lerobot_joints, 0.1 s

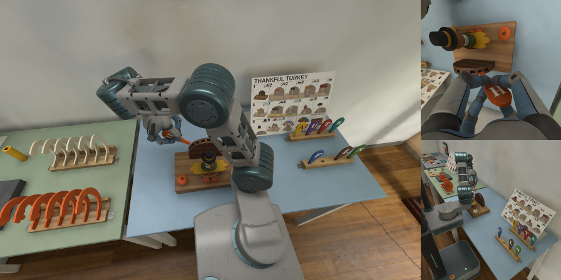R joints 0 -69 22 90 61 82 -36, 426 239 213, 0 -34 -94, 71 67 -24, 11, tips 0 -15 157, 15 0 157, 0 15 157, -16 0 157. Torso joints 580. Base. Head -7 54. Camera 13 155 742, 58 -8 -81, -13 -99 0
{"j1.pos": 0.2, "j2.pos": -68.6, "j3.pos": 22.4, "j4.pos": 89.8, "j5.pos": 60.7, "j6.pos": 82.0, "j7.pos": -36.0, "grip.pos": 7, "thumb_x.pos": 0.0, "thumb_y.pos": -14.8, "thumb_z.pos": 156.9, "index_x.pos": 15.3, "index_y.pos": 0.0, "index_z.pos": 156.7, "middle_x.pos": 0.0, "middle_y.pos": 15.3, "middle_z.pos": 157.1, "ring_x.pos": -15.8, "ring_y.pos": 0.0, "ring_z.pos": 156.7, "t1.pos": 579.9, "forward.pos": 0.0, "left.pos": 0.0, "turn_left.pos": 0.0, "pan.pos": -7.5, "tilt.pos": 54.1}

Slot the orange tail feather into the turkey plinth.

{"j1.pos": 4.8, "j2.pos": -73.7, "j3.pos": 25.9, "j4.pos": 86.8, "j5.pos": 60.6, "j6.pos": 81.8, "j7.pos": -35.7, "grip.pos": 0, "thumb_x.pos": 0.0, "thumb_y.pos": -5.7, "thumb_z.pos": 151.9, "index_x.pos": 1.5, "index_y.pos": 0.0, "index_z.pos": 149.0, "middle_x.pos": 0.0, "middle_y.pos": 0.9, "middle_z.pos": 149.1, "ring_x.pos": -2.1, "ring_y.pos": 0.0, "ring_z.pos": 149.0, "t1.pos": 580.3, "forward.pos": 0.2, "left.pos": 0.0, "turn_left.pos": 0.0, "pan.pos": -7.5, "tilt.pos": 54.1}
